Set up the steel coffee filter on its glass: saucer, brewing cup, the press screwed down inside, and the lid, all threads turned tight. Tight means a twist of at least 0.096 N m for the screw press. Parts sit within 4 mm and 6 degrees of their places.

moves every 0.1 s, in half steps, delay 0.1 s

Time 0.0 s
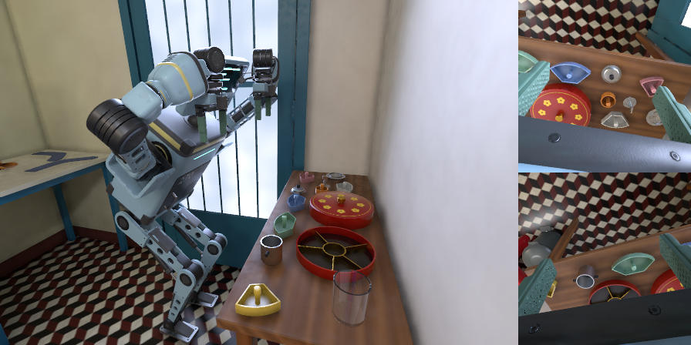C519 R464541449500600500534500594110e420524399 L505537517500600501534499594110e508518584

hold
L508504497500504500500
L520510496500512500500
L546522492500524500500
L571536490498538500500e522532494
L594550492500550500500e526544496
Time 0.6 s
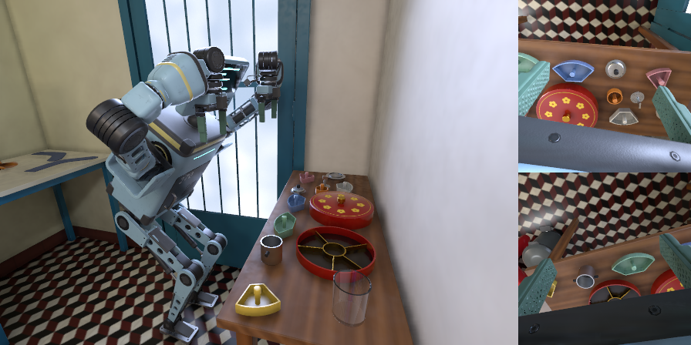C519 R464541449500600500534500594110e420524399 L511540516500600501546500589110e509521583

L610560499500558500500e526544494
L617570509502562502500e520536498
L618572519506562504500e516532497
L613572531508560503500e514526495
L610574541512558503500e511528493
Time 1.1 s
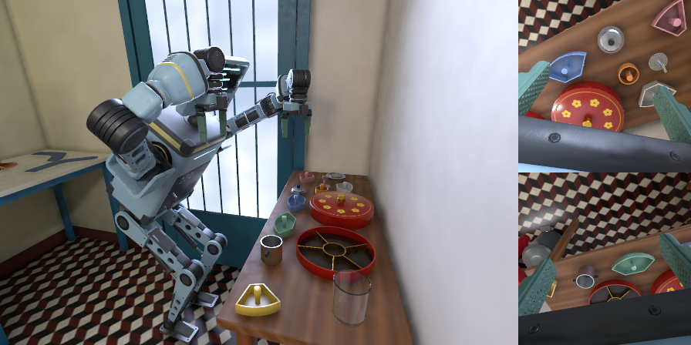C519 R464541449501600500534500594110e420524399 L540558518497600504585500553110e515531582

L607574554514554503500e515530487
L605574562518552505500
L600572568520550502500
L596574574522548500500
L593572583524544498500
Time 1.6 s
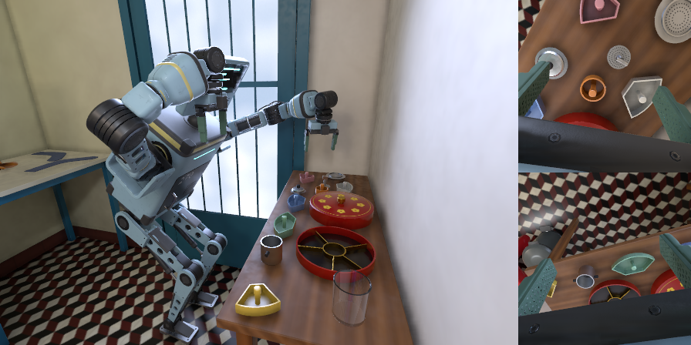C519 R464541449500600500534500594110e420524399 L565576531497598518599501511110e519540578

L589572587526542496500
L583570588526538494500e509530509
L577572584523534492500e509530517
L562570571519528492500e510530519
L544568551516520495500
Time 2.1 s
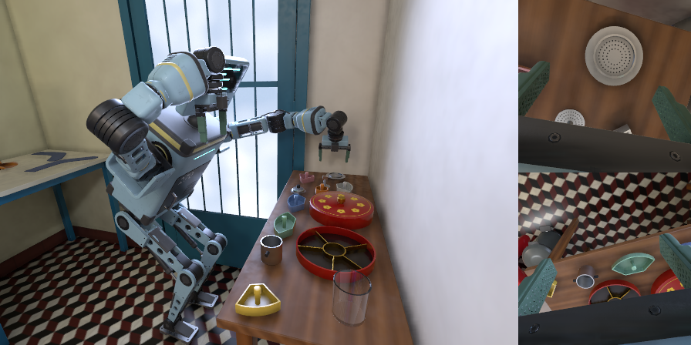C519 R464541449500600500534500594110e420524399 L588595553510592538597500475110e521549579

L526552528510512495500
L511538511
L502518502
L500506500
hold
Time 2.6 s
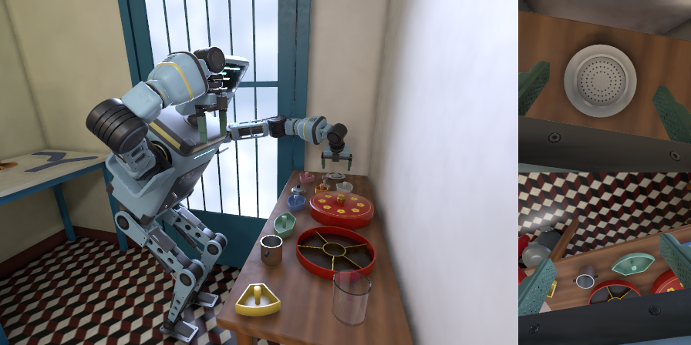C519 R464541449500600500534500594110e420524399 L594608561516588544594500465110e523556582

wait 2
L500504500
L500512502
L500524502
L500532502
L500536502
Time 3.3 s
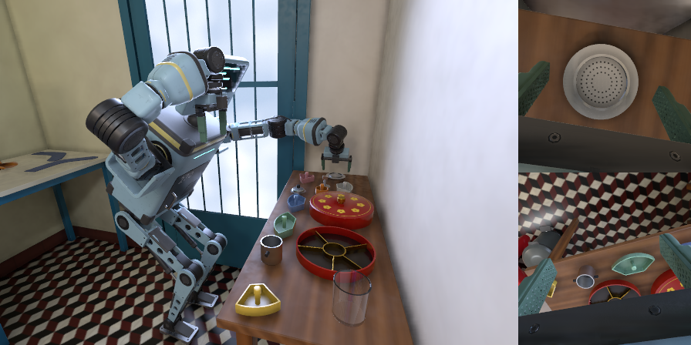C519 R464541449500600500534500594110e420524399 L594609561516588544594500465110e523557582

L500536502
L500528502
L502516500
L502508500
hold
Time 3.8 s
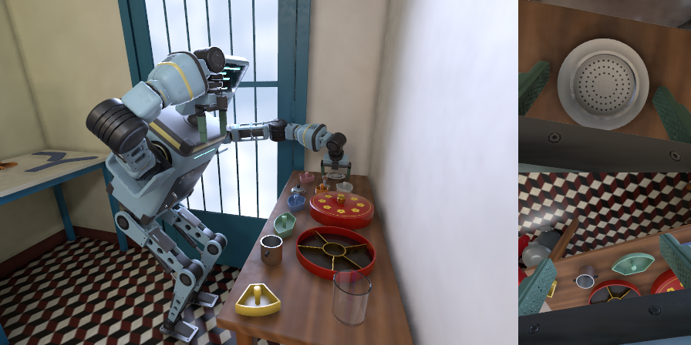C519 R464541449500600500534500594110e420524399 L594618561516588544594500465110e523561582

hold
hold
L498500500498500500460
L498500500498500500460
L500498500500500500460
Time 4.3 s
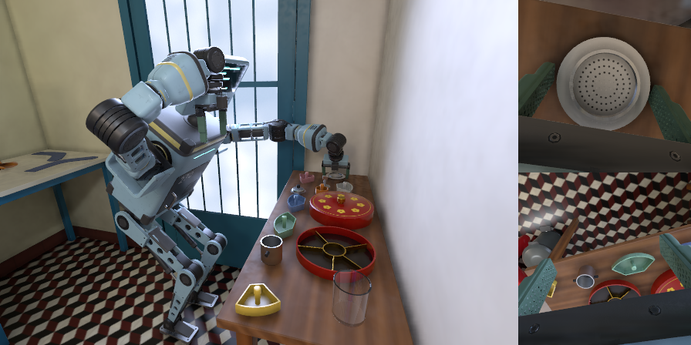C519 R464541449500600500534500594110e420524399 L594619561516589543594500465094e523561583

L500500498500500500490
L500494500500500500490
L500484500500500500490
L500464500
L498446496
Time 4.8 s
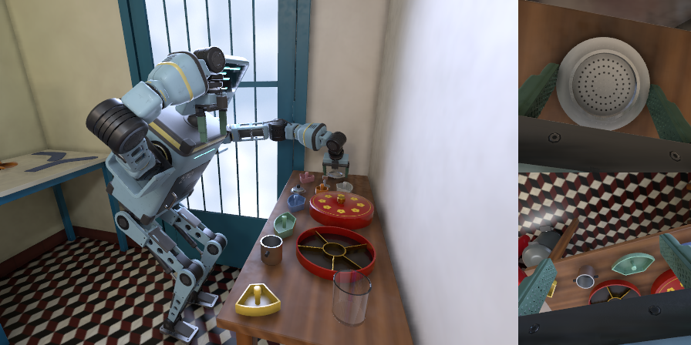C519 R464541449500600500534500594110e420524399 L594616561516589543594500465092e523560583

L491434485500502500500
L477434468500506502500e494456495
L464444447502510502500
L452462428502512500500
L443474414500514500500
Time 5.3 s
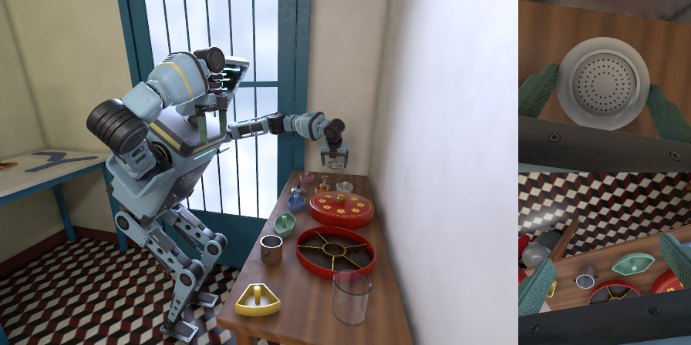C519 R464541449500600500534500594110e420524399 L589601553518589543592500460092e522551582

L438480409500514500500
L441484411500514500500
L447488420500512502500e491486465
L459490439500510502500e493488468
L473494460500508500500e496494480
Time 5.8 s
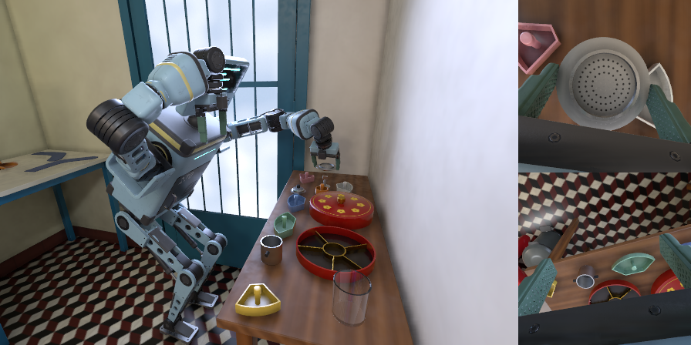C519 R464541449500600500534500594110e420524399 L574596530523589540586500449092e521547575

L486498479e497496490
L495500492
hold
hold
L500500500
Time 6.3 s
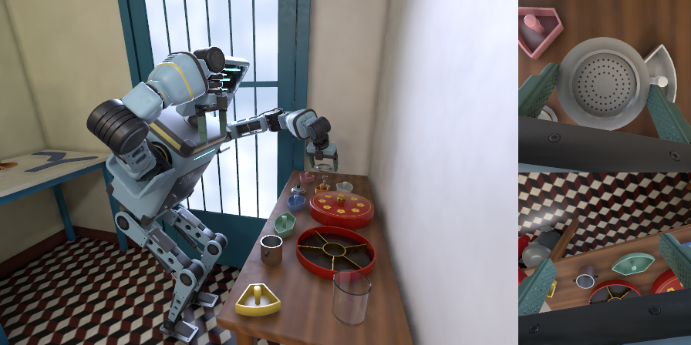C519 R464541449500600500534500594110e420524399 L571595526525588540585500447092e520546572

hold
B501497500
B503494499
B504491498
B505488497
B507485497
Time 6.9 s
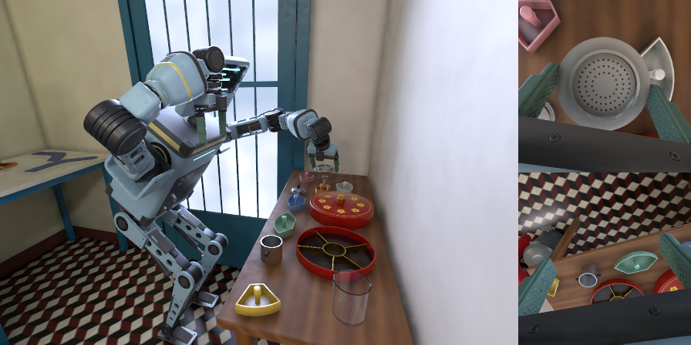C519 R464541445500600500535500594110e420524396 L571595522525589539584500446092e520546569

B508482497
B509479497
B510476496
B511474495
B512472494
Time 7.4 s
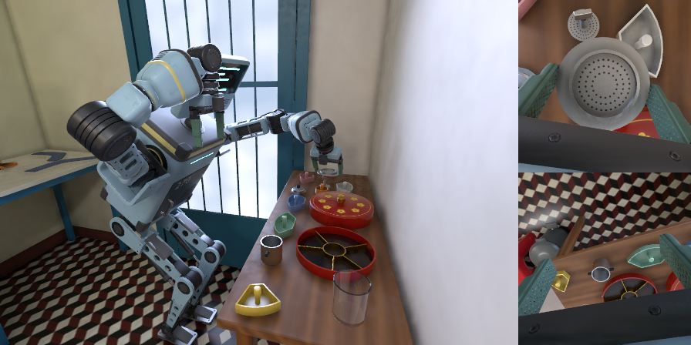C519 R464541433500600500536500593110e419524385 L572595508525589539584500445092e521546557

B514470494
B514468494
B515466494
B516464494
B516463493
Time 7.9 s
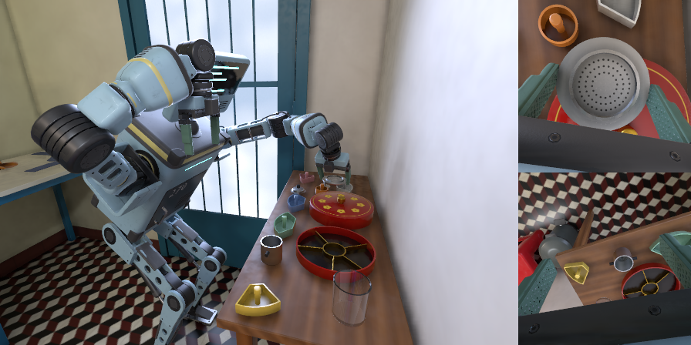C519 R463541413500600500538500593110e417524367 L572595486526589538582500443092e523546536

B516461493
B517461493
B517460493
B517460493
B518460493
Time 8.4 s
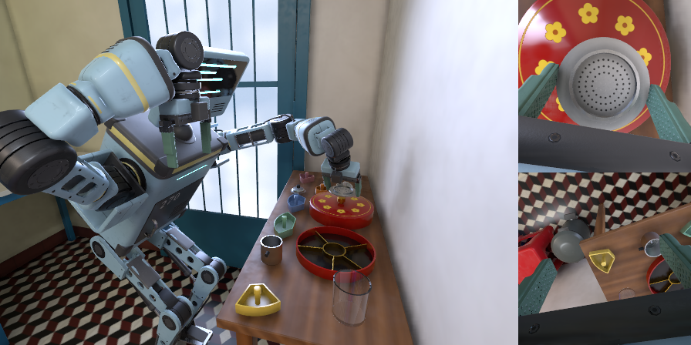C519 R461541391500600500540500592110e414524344 L572595461527588538581500441092e524546510

B518460492
B517460492
B517460493
B517461493
B516463493
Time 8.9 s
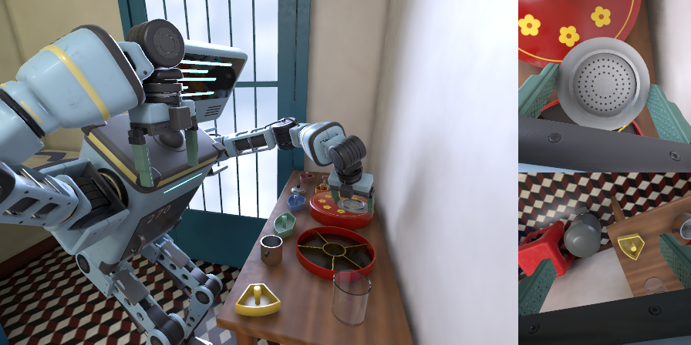C519 R458541363500600500543500590110e410524320 L571595430528588537579500439092e525546483

B515464493
B515465494
B515467494
B514469494
B512471495
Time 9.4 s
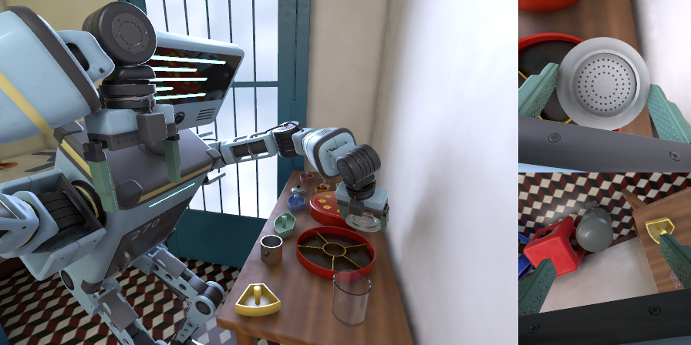C519 R455541341500600500545500589110e406524299 L570595405529588536578500437092e524546459

B511474495
B511476496
B510478496
B508481497
B507484497
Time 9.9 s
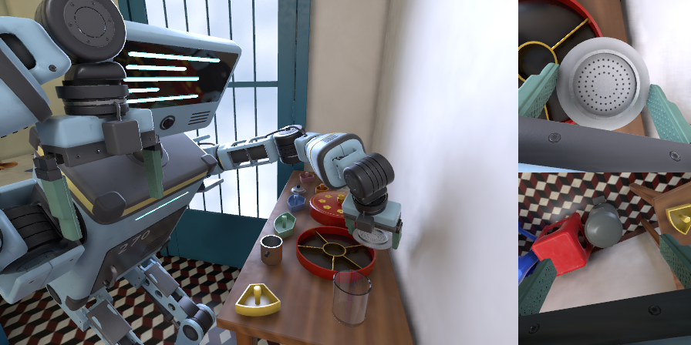C519 R453541326500600500546500589110e403524284 L569596388530588536577500436092e524546442

B506487497
B504490498
B503493499
hold
hold
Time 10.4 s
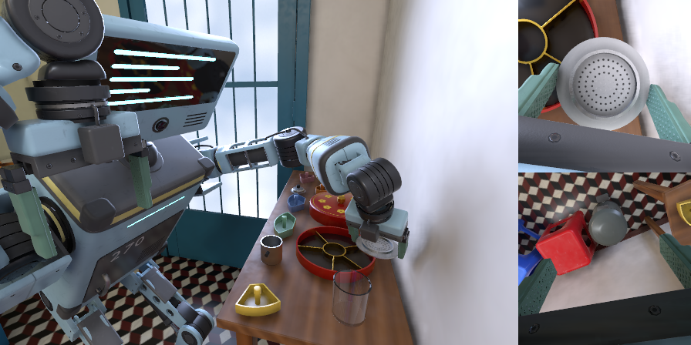C519 R451541319500600500547500588110e401524276 L568595381530588536576500435092e524546434

hold
hold
hold
L490498497500506500500
L477494494500516500500
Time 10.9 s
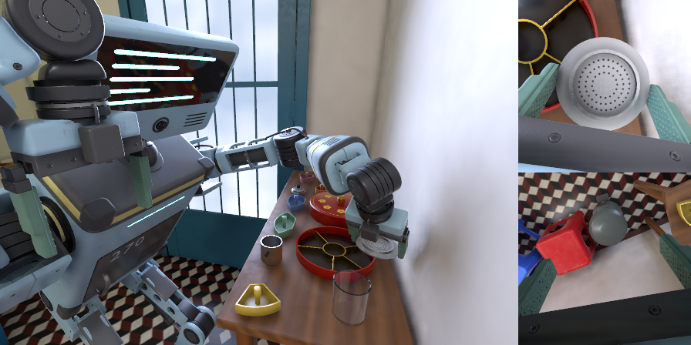C519 R452541319500600500547500588110e401524276 L568595381530588536576500435092e524546434

L455488488500530500500
L434486479500542500500
L412486475500558500500
L400488474500566500500e501478534
L404492478500562500500e498478528
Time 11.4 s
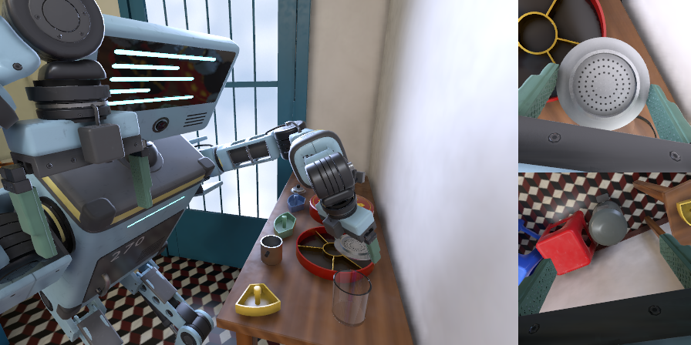C519 R452541319500600500547500588110e401524276 L551592376542588521546500411092e525543441

L418496481500554502500
L443500487502538502500
L465500493500522500500
L484500497500510500500
L494500500
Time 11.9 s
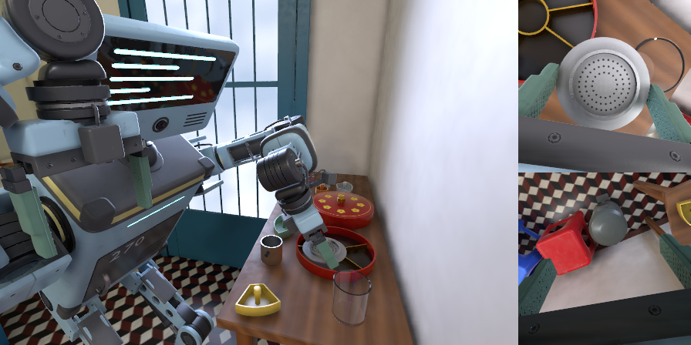C519 R452541319500600500547500588110e401524276 L535591373547588505511500401092e524539445

hold
hold
L505500494
L511500485
L520500472
L529500462
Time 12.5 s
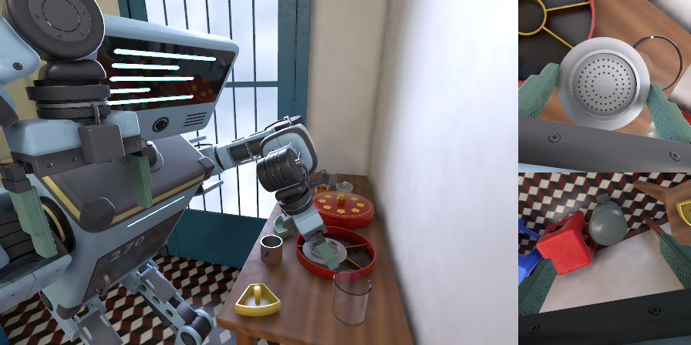C519 R451541319500600500547500588110e401524276 L535591372546588505510500401092e524540444

L536500453
L540500449498502500500
L532500455e491504463
L523500468e492500471
L515504483
